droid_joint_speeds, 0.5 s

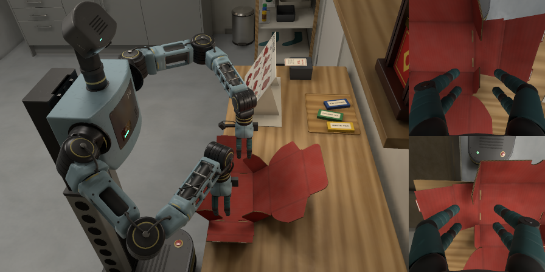R joints 58 37 -68 109 66 -99 -28, 428 -118 119, 1 0 -100, -6 100 0, 58, tips 19 -37 131, 19 37 131, -19 38 131, -19 -37 131. L joints 89 39 -101 98 88 -77 -27, 480 138 125, 0 -2 -100, -6 100 -2, 58, tips 18 37 131, 19 -37 131, -19 -37 131, -19 37 131. Torso joints 751. Base. Camera 549 -808 1033, -17 73 -66, 98 16 -8

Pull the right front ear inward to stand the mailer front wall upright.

[-0.13, -0.01, -0.10, -0.11, -0.15, 0.19, -0.06, 0.48, 0.000, 0.000, 0.000, 0.000, 0.000, 0.000, 0.000, 0.000, 0.000, 0.000, 0.000, 0.000, -0.13, -0.08, -0.10, -0.12, -0.10, 0.17, -0.01, 0.48, 0.000, 0.000, 0.000, 0.000, 0.000, 0.000, 0.000, 0.000, 0.000, 0.000, 0.000, 0.000, 0.001, 0.000, 0.000, 0.000]
